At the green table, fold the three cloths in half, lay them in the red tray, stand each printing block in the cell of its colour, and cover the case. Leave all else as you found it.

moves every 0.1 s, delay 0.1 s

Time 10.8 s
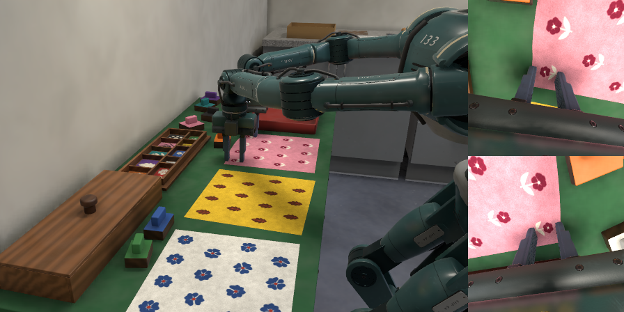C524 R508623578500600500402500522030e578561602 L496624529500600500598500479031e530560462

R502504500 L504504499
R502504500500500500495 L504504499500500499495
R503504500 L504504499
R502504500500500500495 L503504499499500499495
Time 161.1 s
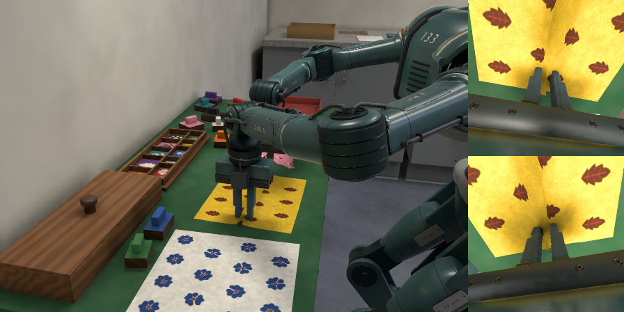C524 R515624500500600500404500527015e555564563 L502624455500600500596500473015e537556390

hold
hold
R499502500500500500497 L501502499500500499497
hold
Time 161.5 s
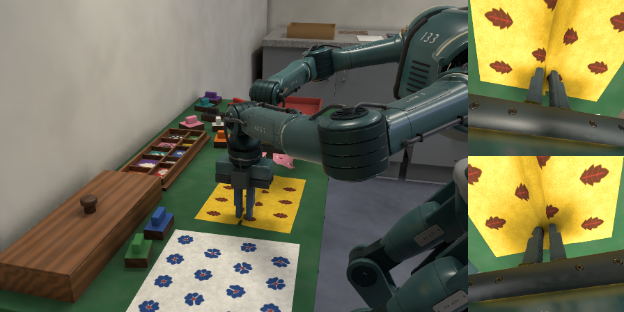C524 R515624500500600500404500527011e555564563 L502624455499600500596501473011e537556390

L500502500500499500503
hold
R500502501500500500497 L500502499499500500497
hold
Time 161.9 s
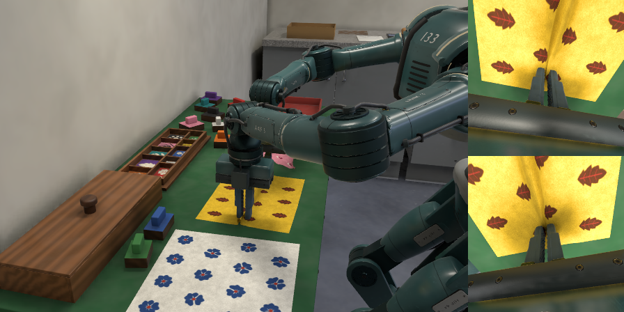C524 R514624500500600500404500527002e555564563 L502624455499600500597501474007e537556390

R500502500500500500505 L501502500500500499500
L501502500500500499505
R500502500500500500495
L500502500500500500495
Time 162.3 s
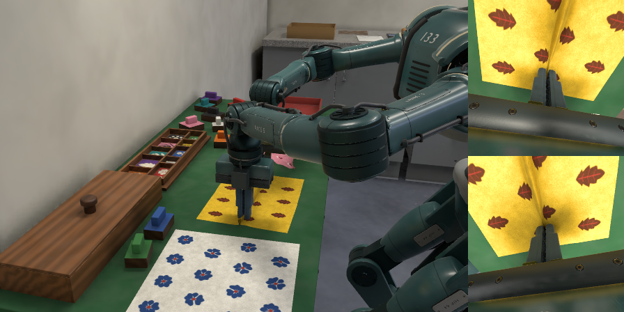C524 R514624500500600500404500527003e555564563 L502624455500600500596500474004e537556390

hold
hold
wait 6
R500497501 L501497500
R500492501 L501492500
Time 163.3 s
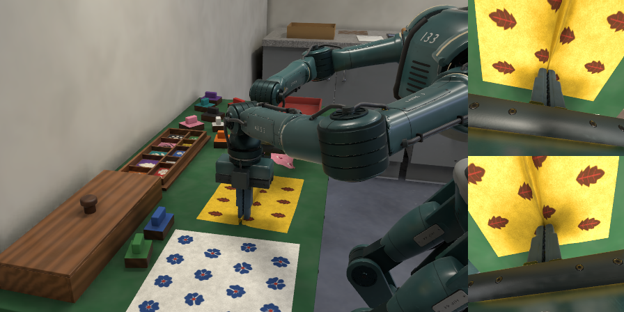C524 R514624500500600500404500527002e555564563 L502624455499600500597501474002e537556390

R500485500 L500485500
R500480500 L500481500e500490498
R500477500 L500478499e500489498
R500477500 L500477499e500488498
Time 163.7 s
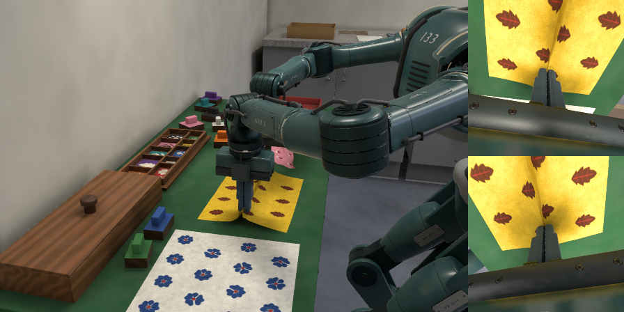C524 R515619500500600500404500527002e555562563 L502619455500600500597500474002e537554389

R500478500 L499477500
R500479500 L499479500
R499479500 L500480500
R499480500 L499480500
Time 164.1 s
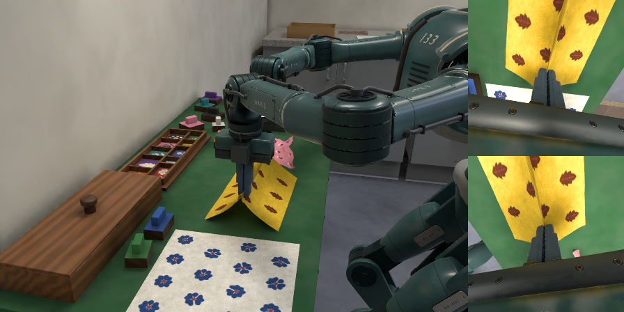C524 R514609500500600500404500527002e554557564 L502609455500600500597500474002e537549389

R498479501 L498478501
R497477501 L497477501
R497478501 L497478501
R497480501 L497479501
